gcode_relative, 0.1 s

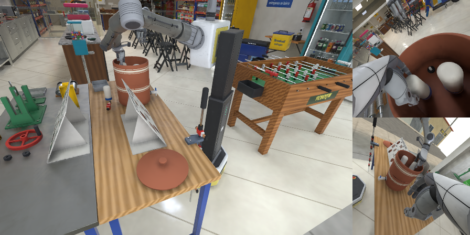R 645 18 1189, 0 0 -100, -27 96 0, 36, tips 14 25 134, 25 77 136, 6 77 136, -11 43 71. L 516 383 1091, 0 0 -100, -65 76 0, 38, tips 13 -14 134, 16 -88 135, 7 -47 80, -11 -43 71. Base. Camera -479 1245 1481, 44 -72 -54, -84 -54 4

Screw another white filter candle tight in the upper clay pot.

T1 G91 G1 X0.0 Y0.0 Z0.0 A0.0 B0.0 C0.0 S36.2
T2 G91 G1 X0.0 Y0.0 Z0.0 A0.0 B0.0 C0.0 S38.2
